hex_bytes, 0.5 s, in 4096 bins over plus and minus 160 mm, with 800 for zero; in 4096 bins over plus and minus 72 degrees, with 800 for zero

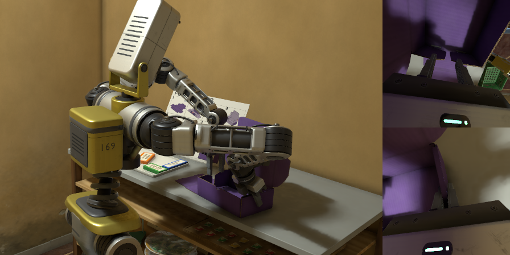R 263 725 1622, 40 86 32, 61 1 -79, 9. L 123 685 1805, 3 100 2, -81 4 -59, 45. Base. Camera 768, 1 28 96, 100 -5 0

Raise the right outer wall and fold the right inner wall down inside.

79581A8C47F77EA7FCECA800800800800800800975800800800
